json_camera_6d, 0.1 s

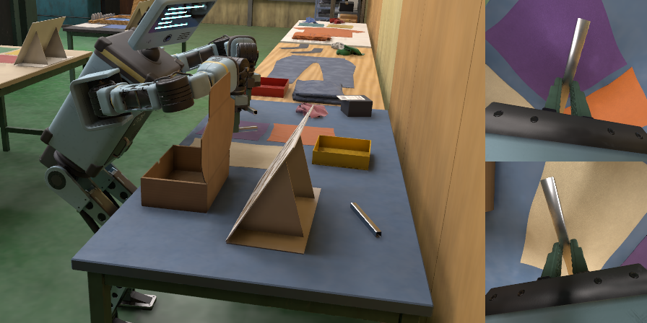R -29 -115 1945, -3 94 33, -41 -32 86, 16. L 8 -227 2248, -4 94 34, 88 -13 46, 16. Base. Camera 662, 3 -94 -34
{"right": {"position": [-0.029, -0.115, 1.945], "rotation": [-0.912, 0.107, -0.396, -0.408, -0.317, 0.856], "gripper": 0.016}, "left": {"position": [0.008, -0.227, 2.248], "rotation": [-0.480, -0.320, 0.816, 0.876, -0.132, 0.464], "gripper": 0.016}, "base": [0.000, 0.000, 0.000]}

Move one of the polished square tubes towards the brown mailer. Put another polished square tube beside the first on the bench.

{"right": {"position": [-0.041, -0.117, 1.951], "rotation": [-0.869, 0.137, -0.476, -0.494, -0.305, 0.814], "gripper": 0.012}, "left": {"position": [0.006, -0.227, 2.247], "rotation": [-0.426, -0.328, 0.843, 0.904, -0.113, 0.413], "gripper": 0.012}, "base": [0.000, 0.000, 0.000]}
